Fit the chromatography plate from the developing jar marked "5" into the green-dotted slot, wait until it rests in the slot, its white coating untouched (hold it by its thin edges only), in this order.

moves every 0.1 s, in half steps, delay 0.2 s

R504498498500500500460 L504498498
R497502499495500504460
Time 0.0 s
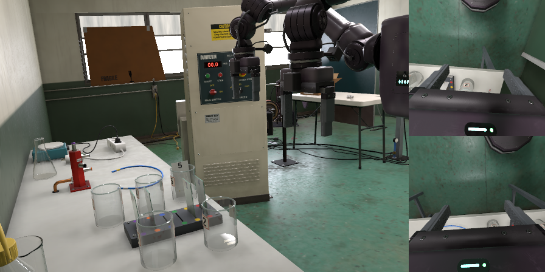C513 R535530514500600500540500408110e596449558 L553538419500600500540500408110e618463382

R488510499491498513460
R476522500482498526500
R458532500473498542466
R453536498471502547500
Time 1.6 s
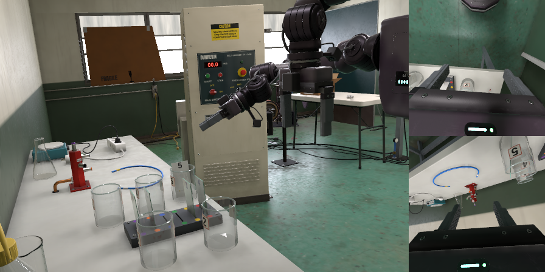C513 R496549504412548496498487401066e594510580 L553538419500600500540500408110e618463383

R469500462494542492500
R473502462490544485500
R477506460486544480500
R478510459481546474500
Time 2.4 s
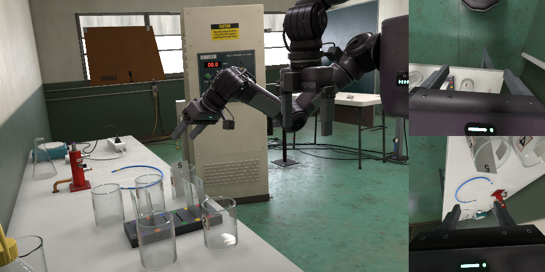C513 R483552486442573536433482428066e574547524 L553538419500600500540500408110e618463382

R497528470469530462500
R499526474473524466500
R500522478478520473500
R503514483482514480500
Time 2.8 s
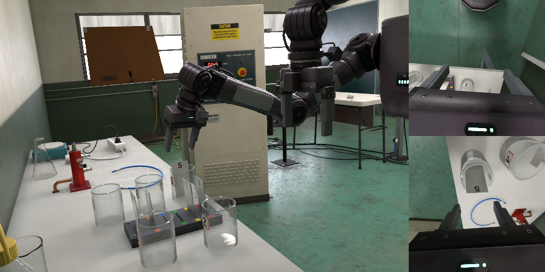C513 R481559478476593528413492452066e569538504 L553538419500600500540500408110e618463383

R504510489487508486500
R505504496493504494500
hold
R504496500500500500500
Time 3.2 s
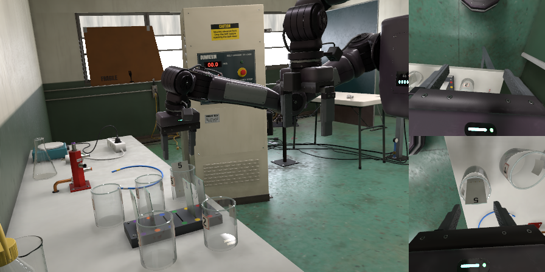C513 R480563475493598518408500461066e565530498 L553538419500600500540500408110e618463382

hold
hold
hold
hold
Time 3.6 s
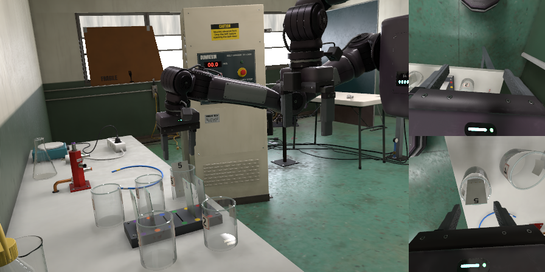C513 R480563475493598518408500461066e565530498 L553538419500600500540500408110e618463382

hold
R507496501
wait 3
R503504501
R504510503
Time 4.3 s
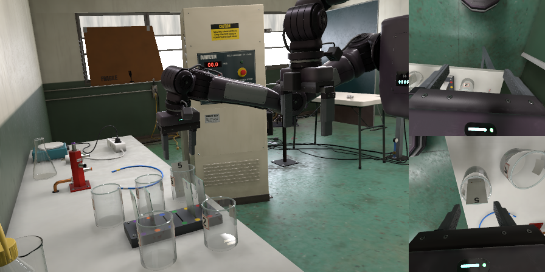C513 R481562475493598518408500461066e565530498 L553538419500600500540500408110e618463382

R503520507500502500500
R502524510
R502522508501502502500
R502514504499502503496
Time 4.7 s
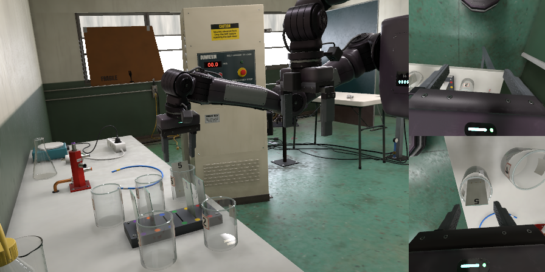C513 R480565476493598518408500462066e566531499 L553538419500600500540500408110e618463382

R504506500
R506500499500500500500
hold
R504498498500498500496
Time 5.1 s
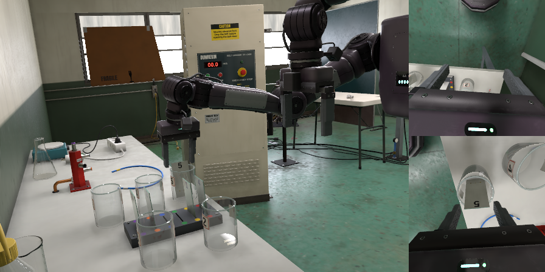C513 R480569477492598517407499463066e566533500 L553538419500600500540500408110e618463382

hold
R504496500500500500496
hold
R504496500500500500496
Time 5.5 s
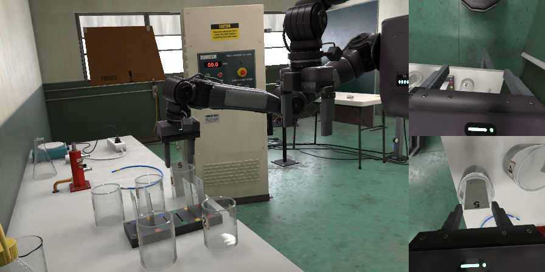C513 R480569477492598517408500462058e566533500 L553538419500600500540500408110e618463382

hold
R504498498500500500496
hold
R506496499500500500496
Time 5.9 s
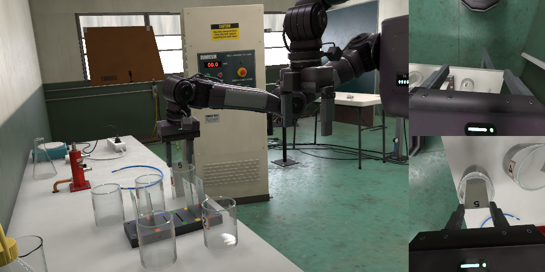C513 R480569477493598517407500462050e566532500 L553538419500600500540500408110e618463382

R506484499501500502500
R505468497504498503500
R509444491508492507500
R511420486515482513500
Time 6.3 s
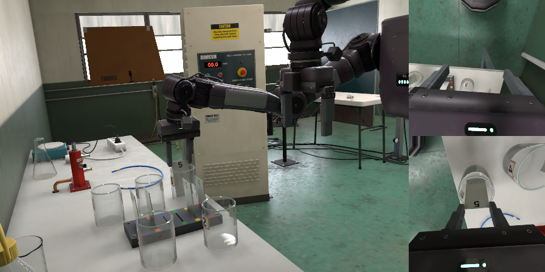C513 R480568477493598518407500462049e566532500 L553538419500600500540500408110e618463382

R514406482519462517500
R516402477518444520500
R511418462512434516500
R503440445506428508500e501484469
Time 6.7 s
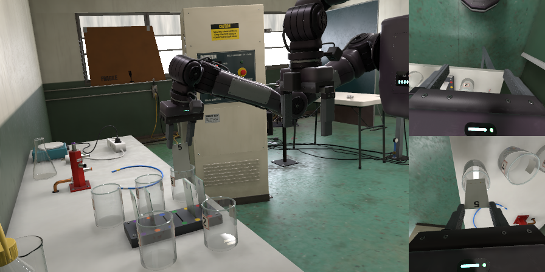C513 R481555475483596524412496452049e567533499 L553538419500600500540500408110e618463382

R498460430503426501500
R495478420500428500500
R495488416498428501500
R499492414498426501500
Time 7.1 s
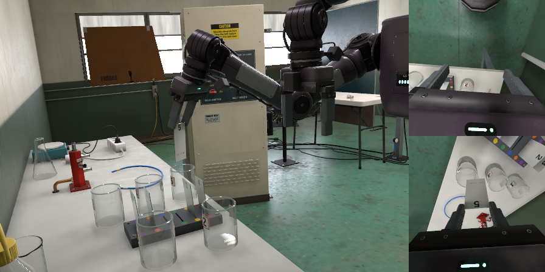C513 R482539465462591516448494415049e568532493 L554538419500600500540500408110e618463383

R498498408500426500500
R498510403500430500500
R499538419498444501500
R501566442498462501500
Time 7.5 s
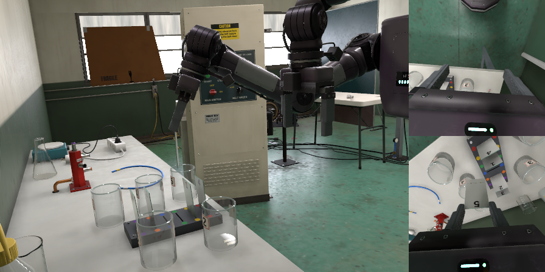C513 R481537444460591491509494401049e567525487 L553538419500600500540500408110e618463383

R502586472500480500500 L503500501
R502588495
R504570503
R504542505
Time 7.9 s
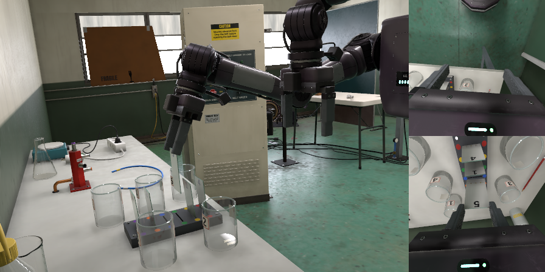C513 R480550430465591479540495408049e566523488 L553538418500600500540500408110e618463382

R504518503
hold
hold
hold
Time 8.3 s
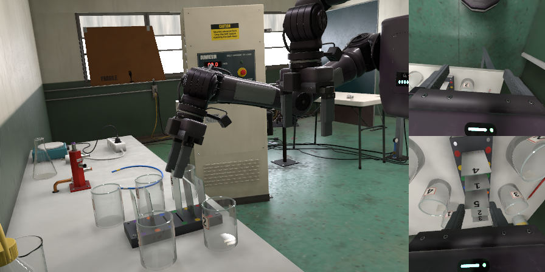C513 R480561430465591479540494408049e567529490 L553538419500600500540500408110e618463382

R506502499
R505506497500498500500
R505506497
R504504500
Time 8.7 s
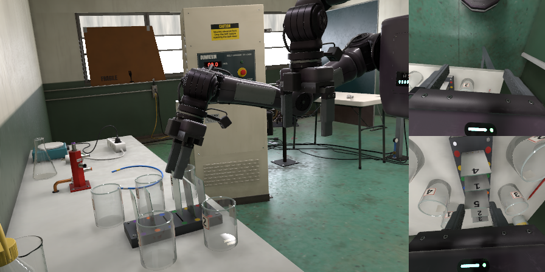C513 R480562430465591479540494408049e567529490 L553538419500600500540500408110e618463382

R504504500
R504506500
R504504503
R503502505
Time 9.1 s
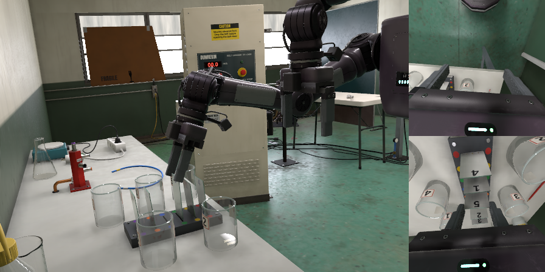C513 R480563430465591479540494409049e567529491 L553538419500600500540500408110e618463382

R504502503
R504504500
R504504500
R504500500
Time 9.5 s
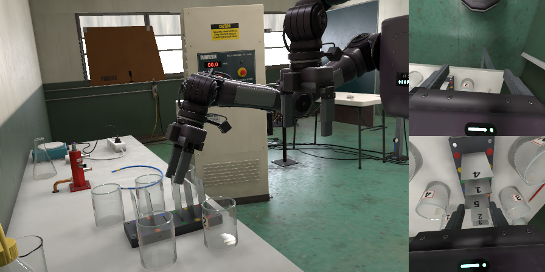C513 R480564430465591479540494409049e567530491 L553538419500600500540500408110e618463382

hold
hold
R503502496504500500500
R503506492510500498500
R504508494510500498500
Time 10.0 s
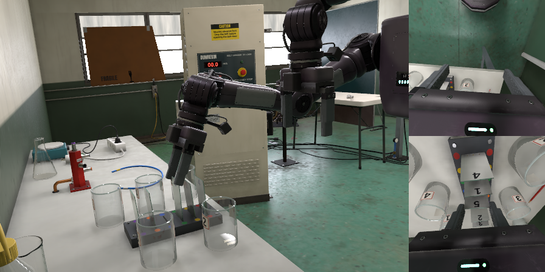C513 R480565430465591479540494409049e568530491 L553538419500600500540500408110e618463382

R503506496506500499521
R504504498
hold
hold
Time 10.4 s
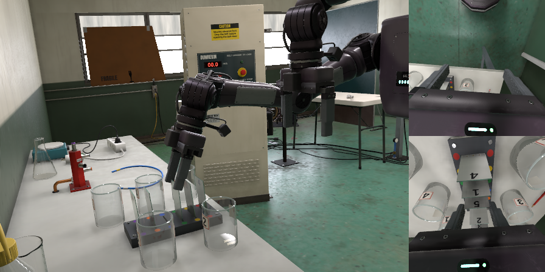C513 R479567429466593485540500408049e567526489 L553538418500600500540500408110e618463382

hold
hold
R505496502
R505486502
R504474500502500499540e493472494
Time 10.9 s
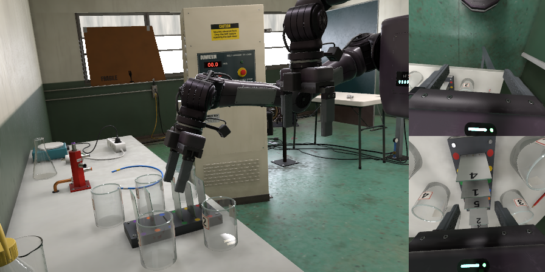C513 R479567428466593485540500408070e567526489 L553538419500600500540500408110e618463382

R506452499e491464491
R507434501e491462491
R504428500
R504430500
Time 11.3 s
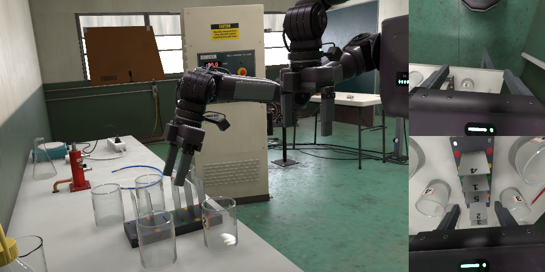C513 R479562428467593486540500408074e566522488 L553538419500600500540500408110e618463382

R505448502
R505466502
R505484502
hold
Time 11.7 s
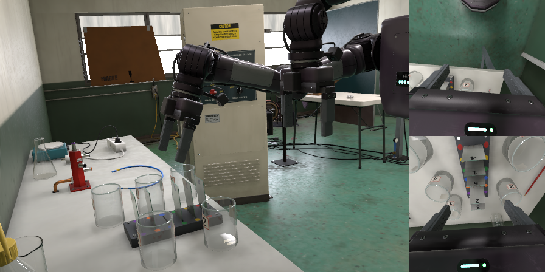C513 R479549428467593485540500408110e565516486 L553538419500600500540500408110e618463383

hold
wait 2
R507498501
hold
hold
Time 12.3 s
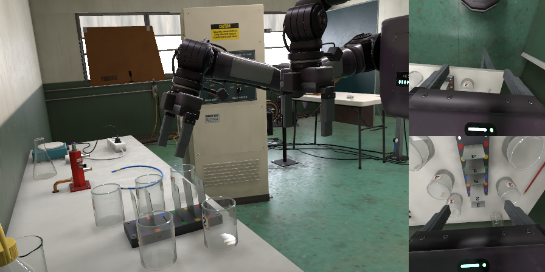C513 R479546428467593486540500408110e565515486 L553538419500600500540500408110e618463383

hold
hold
hold
hold
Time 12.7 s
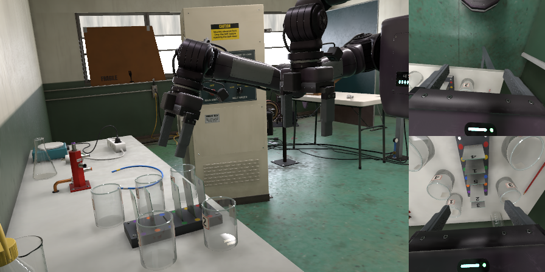C513 R479546428467593486540500408110e565515486 L553538419500600500540500408110e618463383

hold
hold
hold
hold
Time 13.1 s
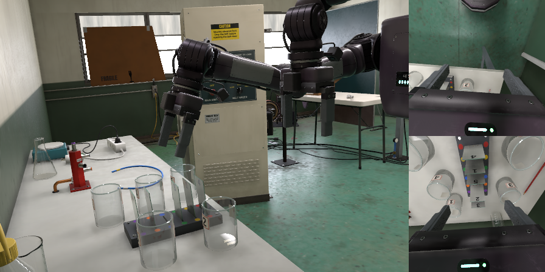C513 R479546428467593486540500408110e565515486 L553538419500600500540500408110e618463383

hold
hold
hold
hold
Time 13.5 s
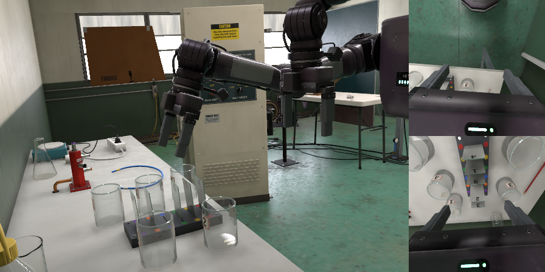C513 R479546428467593486540500408110e565515486 L553538419500600500540500408110e618463383

hold
hold
hold
hold
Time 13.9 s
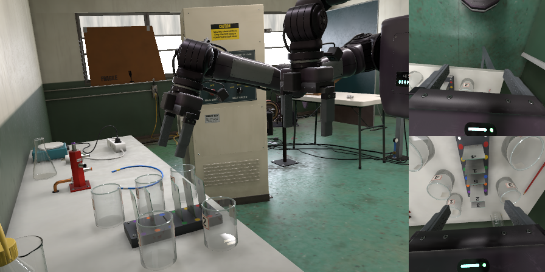C513 R479546428467593486540500408110e565515486 L553538419500600500540500408110e618463383

hold
hold
hold
hold
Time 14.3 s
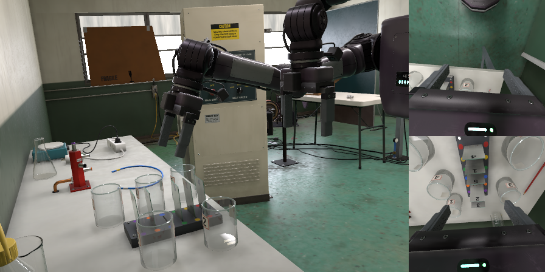C513 R479546428467593486540500408110e565515486 L553538419500600500540500408110e618463383

hold
hold
hold
hold
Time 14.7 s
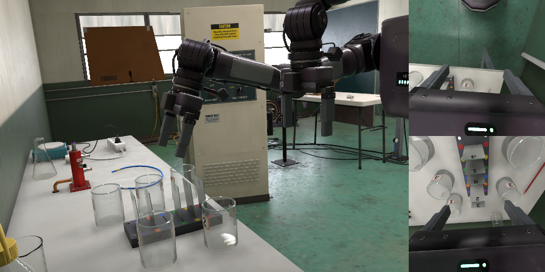C513 R479546428467593486540500408110e565515486 L553538419500600500540500408110e618463383

done
